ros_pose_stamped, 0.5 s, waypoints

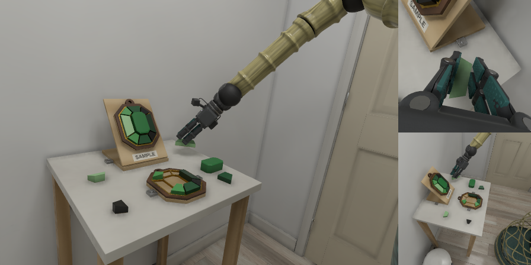R 837 -207 75, 46 46 -76, 70 -71 0, 24. Base. Camera 196 348 325, 69 -68 -26, -68 -73 11
pose: {position: {x: 0.8369, y: -0.2068, z: 0.0753}, orientation: {x: -0.868, y: -0.358, z: -0.319, w: 0.131}}
gripper: {position: 0.0244}
base: {forward: 0.0000, left: 0.0000, turn_left: 0.000}

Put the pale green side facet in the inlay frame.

pose: {position: {x: 0.7045, y: -0.0774, z: 0.0820}, orientation: {x: -0.932, y: -0.124, z: -0.339, w: 0.044}}
gripper: {position: 0.0006}
